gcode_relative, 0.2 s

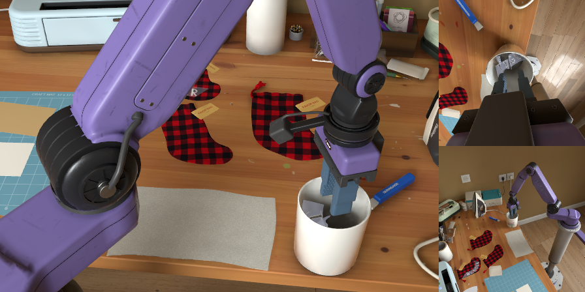R 305 -341 135, 0 0 -100, -94 -35 0, 28. Camera -253 -243 731, 73 9 -68, 11 -99 -1

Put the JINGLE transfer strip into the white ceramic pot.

G91 G1 X0.3 Y-0.2 Z43.8
